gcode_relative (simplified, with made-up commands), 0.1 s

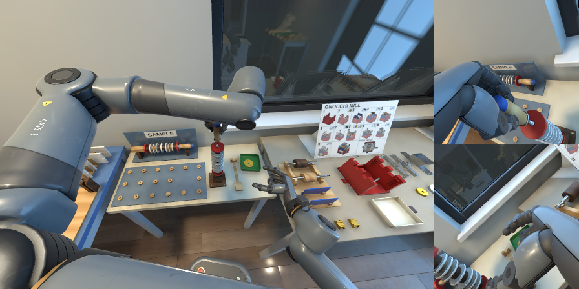R 432 -114 228, 43 84 -34, 86 -49 -13, 50, tips 16 1 123, 28 91 125, 6 44 74, -13 40 66. L 527 70 367, 1 0 -100, -52 -85 -1, 18, tips 16 -29 123, 25 -64 124, 6 -64 124, -13 -42 57. Head 8 47. Camera 128 13 715, 67 10 -73, 15 -99 0

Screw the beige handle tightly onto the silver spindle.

T1 G91 G1 X0.0 Y-0.1 Z0.0 A0.0 B0.0 C0.0 S50.0
T2 G91 G1 X0.3 Y-0.3 Z-1.0 A0.0 B0.0 C0.6 S3.9
T2 M100 (thumb) 1.5 0.4 0.2
